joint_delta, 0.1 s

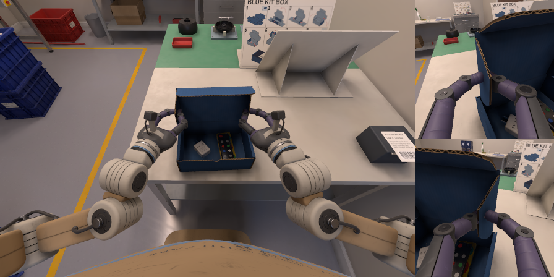R joints 19 27 -68 131 57 -45 88, 448 -120 973, 94 29 -20, 29 -96 -1, 0, tips 0 -8 146, 0 7 145. L joints 20 22 -71 128 60 -44 84, 447 90 973, 93 -31 -20, -31 -95 0, 0, tips 0 6 145, 0 -7 144. Torso joints 482. Base. Head 0 54. Camera 92 -1 1341, 58 0 -81, 0 -100 0

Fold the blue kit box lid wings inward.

R462501482502510539481500t500523487i500469482 L464501482498512541486500t500483490i500530482 B500500500 E499500
